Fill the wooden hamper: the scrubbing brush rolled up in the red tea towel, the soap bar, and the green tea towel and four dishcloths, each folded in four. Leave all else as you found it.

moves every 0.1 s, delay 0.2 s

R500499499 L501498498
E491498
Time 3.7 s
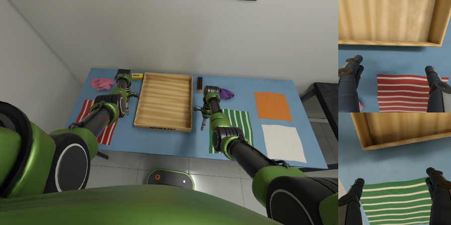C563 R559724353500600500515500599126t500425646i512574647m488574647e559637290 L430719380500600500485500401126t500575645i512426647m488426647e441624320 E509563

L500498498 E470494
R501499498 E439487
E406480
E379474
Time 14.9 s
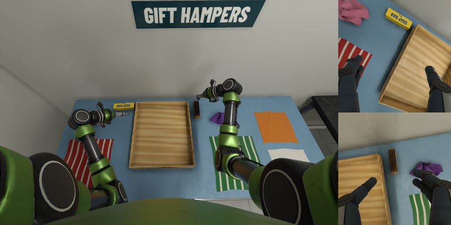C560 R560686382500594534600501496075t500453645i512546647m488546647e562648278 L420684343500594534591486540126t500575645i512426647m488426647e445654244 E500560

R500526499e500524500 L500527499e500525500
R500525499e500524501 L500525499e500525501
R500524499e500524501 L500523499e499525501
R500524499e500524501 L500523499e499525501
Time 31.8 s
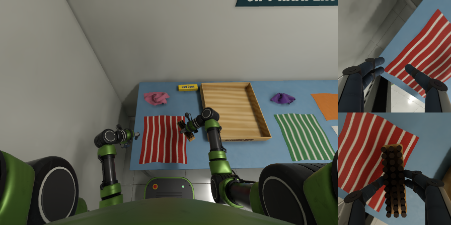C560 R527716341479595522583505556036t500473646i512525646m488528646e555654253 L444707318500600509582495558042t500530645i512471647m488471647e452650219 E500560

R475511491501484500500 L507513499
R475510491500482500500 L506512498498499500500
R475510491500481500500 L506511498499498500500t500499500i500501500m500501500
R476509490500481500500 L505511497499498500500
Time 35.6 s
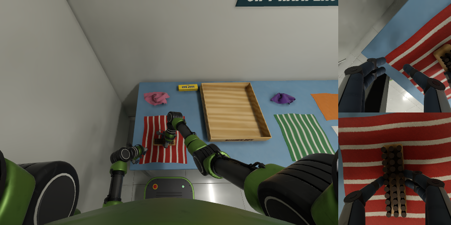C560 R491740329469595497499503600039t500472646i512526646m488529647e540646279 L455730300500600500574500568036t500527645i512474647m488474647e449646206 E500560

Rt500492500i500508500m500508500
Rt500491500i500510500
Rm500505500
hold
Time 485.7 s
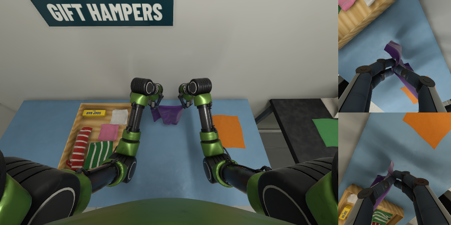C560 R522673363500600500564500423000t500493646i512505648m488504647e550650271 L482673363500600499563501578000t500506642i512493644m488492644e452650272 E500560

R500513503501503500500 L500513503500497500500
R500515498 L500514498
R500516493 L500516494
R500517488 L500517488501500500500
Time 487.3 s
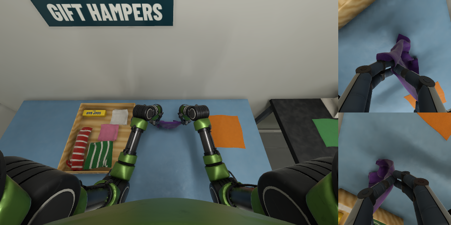C560 R522700348496600506561507421000t500493646i512505648m488504647e555654247 L482700348505600505560493580000t500506642i512493644m488492644e446654248 E500560

R501523471502499503500 L500523471502501497500
R501524470502499504500 L500523470502501496500
R501524469502499504500 L500523470502502496500
R501524469502499504500 L499524469502501496500
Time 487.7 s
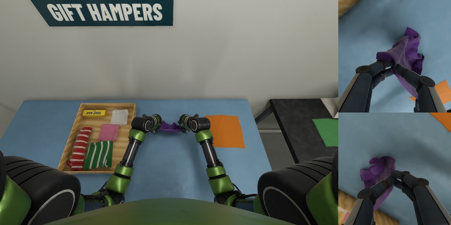C560 R522708338492599508562512423000t500493646i512505648m488504647e558654236 L482708338508599507561489579000t500506642i512493644m488492644e443654237 E500560

R501522470502499503500 L499523470502501497500
R500515479501499502500 L499516479
R500507489 L500507490
L500501498500500499500
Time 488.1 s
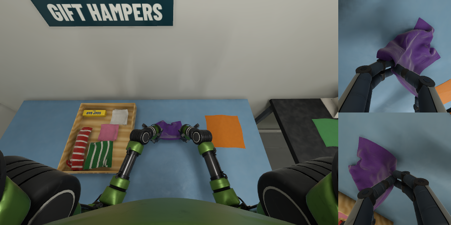C560 R523717327487599511563516424000t500493646i512505648m488504647e560652225 L482717327513599510561484577000t500506642i512493644m488492644e439652226 E500560

hold
hold
R500500500
hold
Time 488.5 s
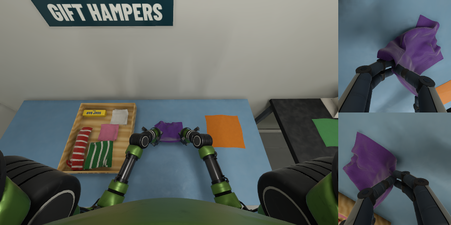C560 R523719325486598511563517424000t500493646i512505648m488504647e561651223 L482719325514598510561483577000t500506642i512493644m488492644e439652224 E500560

hold
hold
hold
hold
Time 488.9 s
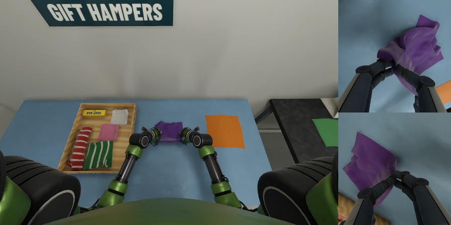C560 R523719325486598511563517424000t500493646i512505648m488504647e561651223 L482719325514598510561483577000t500506642i512493644m488492644e439652224 E500560

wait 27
R500501497 L500501497
R500508488501500501500 L500508488501501499500
R500516478502499502500 L500516478
R501520472502499502500 L500521472502501498500
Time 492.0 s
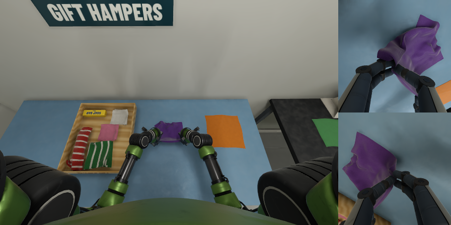C560 R522719324486598511563517424000t500493646i512505648m488504647e561651223 L482719324514598510561483577000t500506642i512493644m488492644e439652224 E500560

R501520471503499502500 L500521471502501497500
R500519473503499503500 L500519471502501497500
R500518474502499503500 L500517473502501497500
R500516475501499503500 L500516475
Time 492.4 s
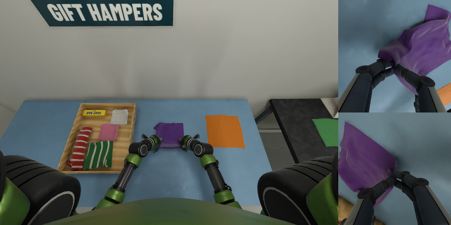C560 R523727315484598513563521425000t500493646i512505648m488504647e563649216 L482726315517598512562480576000t500506642i512493644m488492644e436650218 E500560

R501514477 L500515477501501498500
R501513477500499502500 L500512478500501498500
R500511479 L500511479500500498500
R500510480500500502500 L500510480500500498500
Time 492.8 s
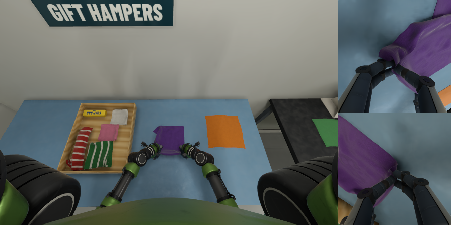C560 R523732306481597514563524426000t500493646i512505648m488504647e565647210 L483732306520597513562477575000t500506642i512493644m488492644e433647212 E500560

R500509481500500502500 L500509481500500498500
R500508482 L500508483
R500507484 L500507484
R500506486 L500506485
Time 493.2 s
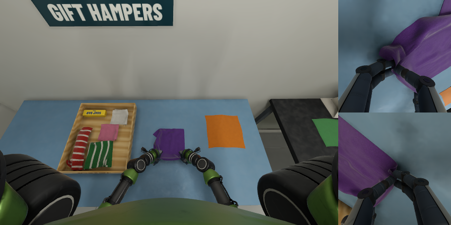C560 R523736299478597514563525427000t500493646i512505648m488504647e567645207 L483736299522597513562476575000t500506642i512493644m488492644e430646209 E500560

R501505487 L500504488
L500503492
L500501496
R500500499
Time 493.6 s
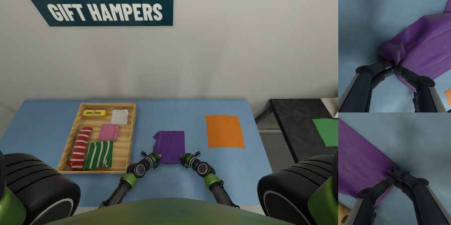C560 R523738294478597514563525427000t500493646i512505648m488504647e569643204 L483738294522597513562475575000t500506642i512493644m488492644e427644207 E500560

hold
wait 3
R499500501
L501501501
hold
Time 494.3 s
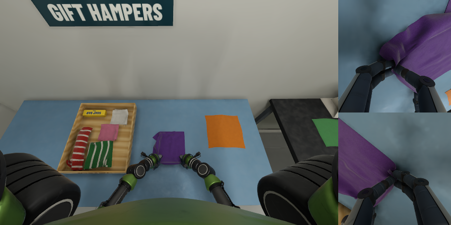C560 R523738294478596514563525427000t500493646i512505648m488504647e570643204 L483738294523597513562476575000t500506642i512493644m488492644e426644207 E500560

hold
hold
hold
hold
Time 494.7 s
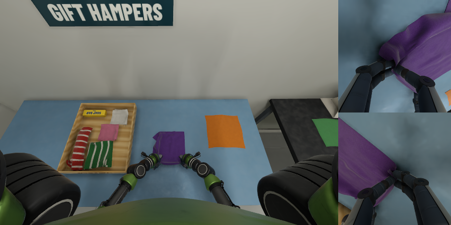C560 R523738294478596514563525427000t500493646i512505648m488504647e570643204 L483738294523597513562475575000t500506642i512493644m488492644e426644208 E500560

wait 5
R500501500499498498500t500514493i500488494m500488494
R500502500499497497500t500509495i500493496m500493496
R500502500498496496500t500497498i500504498m500505498
R501502499498496495500t500498499i500503499m500503499
R502501499498496495500t500489500i500512500m500512500
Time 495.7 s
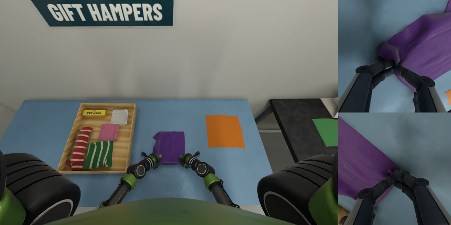C560 R523739294480597513565523428000t500493646i512505647m488505647e570644205 L483738294523597513562475575000t500506642i512493644m488492644e426644208 E500560

R502501498498496495500t500494501i500507501m500507501
R502501497497496495500t500490500i500510500m500511500
R503501497497496495500t500496500i500504500m500504500
R504501497498496495500t500493500i500507500m500507500
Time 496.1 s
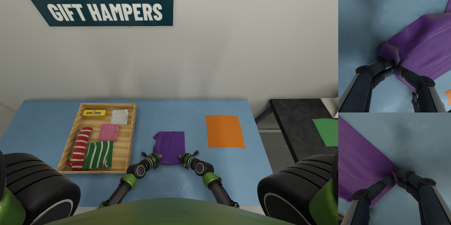C560 R523739293485598509570517431012t500485645i512514647m488514647e570644206 L483738294523597513562476575000t500506642i512493644m488492644e426644208 E500560

R504501498498496495500t500496500i500504500m500504500
R504501497498496495500t500493500i500507500m500507500
R504500497498496495500
R505500496498496497500
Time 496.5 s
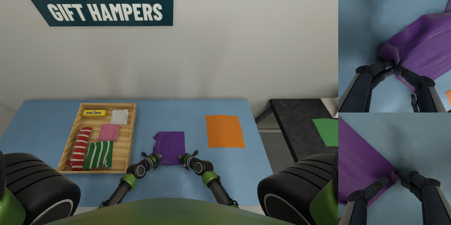C560 R525740292491599506575510434025t500478645i512520647m488521646e571645207 L483738294523597513562476575000t500506642i512493644m488492644e426644208 E500560

R506500495498497498500i500502500m500502500
R508501493498498499500
R510501491499498499500
R511501491499498499500
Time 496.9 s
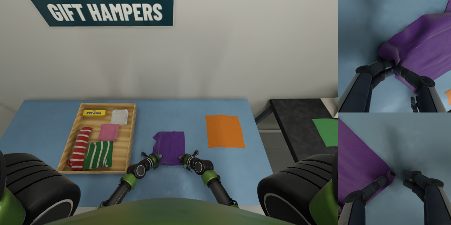C560 R527740290495600503578506437034t500474645i512525647m488525647e570645207 L483738294523597513562476575000t500506642i512493644m488492644e426644208 E500560

R511500491499498499500t500499500i500501500m500501500
R509500492498498499500
R507499494
R505495497499499500500
